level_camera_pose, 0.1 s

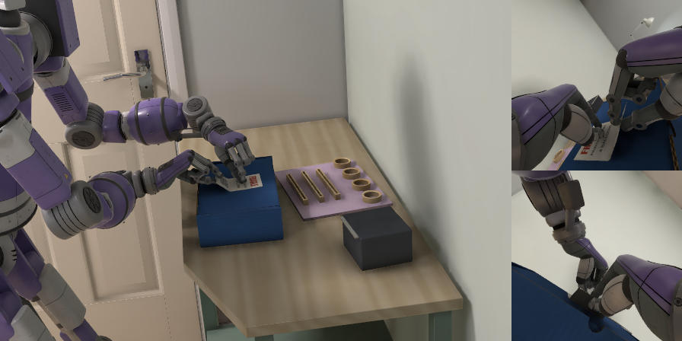R -156 713 1678, 86 50 6, 50 -87 4, 0, tips 15 40 124, 17 54 125, 6 45 63, -10 43 55. L -98 720 1679, 32 85 -41, -47 52 71, 0, tips 15 -42 123, 16 -56 125, 6 -44 74, -10 -40 66. Base. Camera 815, -3 39 92, 100 9 0
R461678669586550506550413504000t500500500i500500500m500500500r500500500 L476680670532585459453552571000t500500500i500500500m500500500r500500500 B500500500

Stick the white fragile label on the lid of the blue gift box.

R461677669t501499500i499504500 L475682670532585459453552572007t501515503
